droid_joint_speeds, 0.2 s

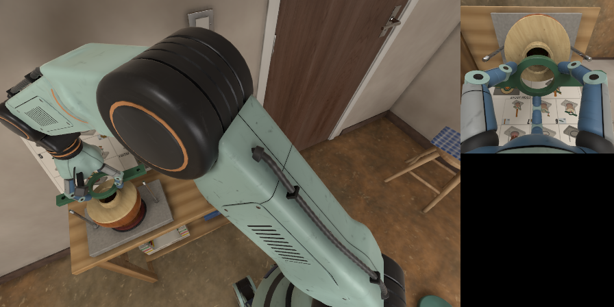R joints -43 34 79 -5 61 -19, 416 397 191, -1 1 -100, 44 90 1, 75, tips 0 -44 146, 39 23 146, -41 23 146. Torso joints 285. Base. Camera 40 183 706, 53 -22 -82, -38 -93 0

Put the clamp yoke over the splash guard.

[-0.08, -0.13, 0.26, -0.05, -0.13, 0.15, 0.58, 0.000, 0.000, 0.000, 0.006, -0.007, 0.004, 0.000, 0.000, 0.000, 0.000, 0.000, 0.000, 0.00]
